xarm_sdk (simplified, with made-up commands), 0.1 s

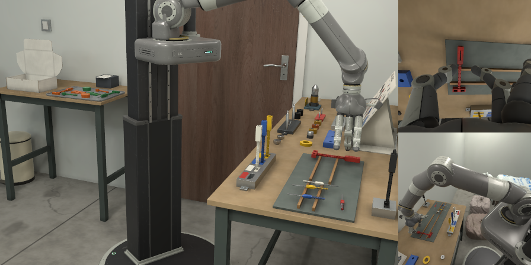R 608 388 78, 8 -3 -100, 56 -83 7, 31, tips 0 -28 175, 30 125 157, 0 26 178, -30 125 157. Base. Camera 1550 -913 556, -79 55 -28, 57 82 2
arm.set_servo_cartesian([607.7, 387.9, 77.8, 176.1, -2.9, 34.1])
arm.set_gripper_position(170)
arm.move_thumb(0.0, -28.1, 175.4)
arm.move_index(30.3, 124.5, 156.9)
arm.move_middle(0.0, 25.7, 177.6)
arm.move_ring(-30.3, 124.7, 156.8)
base.move(0.0, 0.0, 0.0)

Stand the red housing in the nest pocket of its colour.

arm.set_servo_cartesian([607.5, 397.1, 66.6, 175.4, -0.7, 33.6])
arm.move_thumb(0.0, -27.8, 175.2)
arm.move_index(30.3, 124.6, 156.8)
arm.move_middle(0.0, 25.8, 177.5)
arm.move_ring(-30.3, 124.6, 156.9)
